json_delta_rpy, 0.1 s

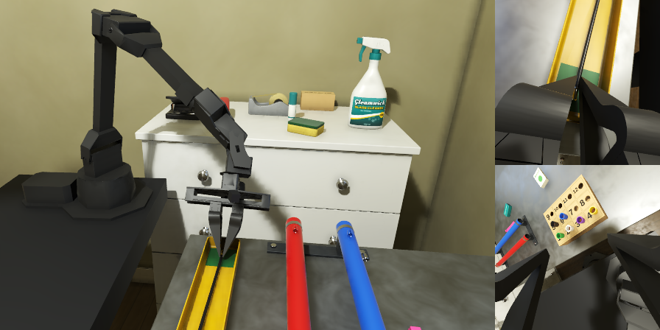R 227 -489 273, 51 17 -84, -33 -87 -37, 66. L 365 187 16, -7 -62 -78, -100 7 4, 4. Camera 403 -340 397, 0 92 -39, 100 1 3

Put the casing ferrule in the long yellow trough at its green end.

{"left": {"grip": 0.29}}
